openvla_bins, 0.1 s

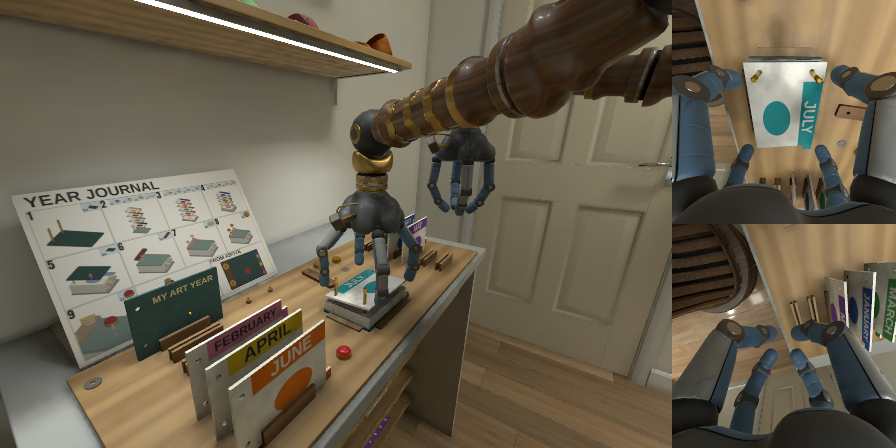R 294 -45 744, 1 96 30, 19 -29 94, 33, tips 0 -26 179, 27 0 179, 1 26 179, -26 0 179. L 68 107 636, 0 95 30, -99 4 -13, 157, tips 0 91 179, 84 -1 180, 1 -85 179, -88 1 179. Base. Camera 1168, -1 -95 -30

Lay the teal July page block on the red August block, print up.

128 128 128 128 128 128 43 128 128 128 128 128 128 128 128 128 128 128 128 128 128 128 128 128 128 220 128 127 128 128 128 127 128 128 128 130 128 127 128 128 128
